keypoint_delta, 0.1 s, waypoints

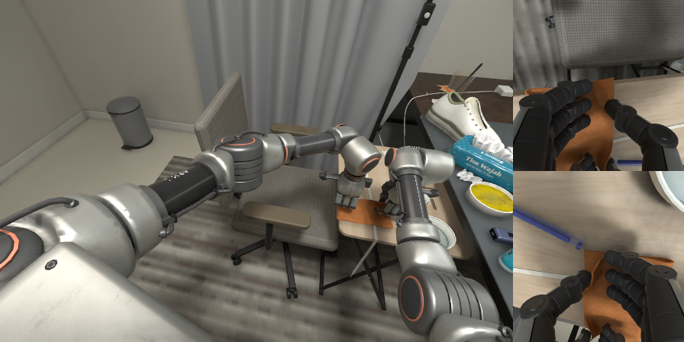R 421 636 480, -5 97 22, -11 21 -97, 14, tips 0 -17 145, 23 15 147, 0 15 147, -23 15 147. L 300 635 508, 12 98 18, 32 -21 92, 14, tips 0 17 145, 23 -16 147, 0 -15 146, -23 -15 147. Base. Head 28 45. Camera 1312, 0 71 71, 100 0 0

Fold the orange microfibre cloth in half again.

R500498504501498511499502489t500495500i500504500m500505500r500504500 L502500504503498510497502490t500506500i500495500m500495500r500496500 B500500500 E499500
